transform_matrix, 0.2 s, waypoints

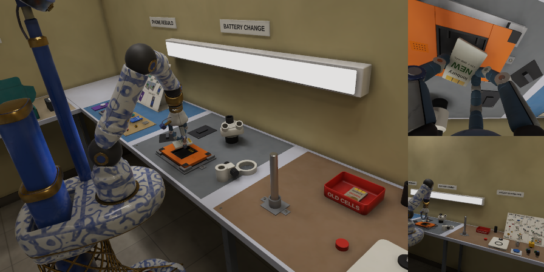R 355 257 77, 0 12 -99, -9 99 12, 30, tips 0 -57 146, 5 3 146, -5 3 146. Base. Camera 191 -1007 715, 19 87 -45, 96 -27 -12
matrix: -0.996 -0.089 -0.001 0.355 -0.088 0.988 0.125 0.257 -0.010 0.124 -0.992 0.077; gripper: 0.030; thumb: 0.000 -0.057 0.146; index: 0.005 0.003 0.146; middle: -0.005 0.003 0.146
base: 0.000 0.000 0.000

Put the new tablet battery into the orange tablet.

matrix: -0.962 -0.271 -0.003 0.348 -0.272 0.962 0.015 0.251 -0.001 0.015 -1.000 0.056; gripper: 0.036; thumb: 0.000 -0.031 0.143; index: -0.020 -0.011 0.125; middle: 0.020 -0.011 0.126
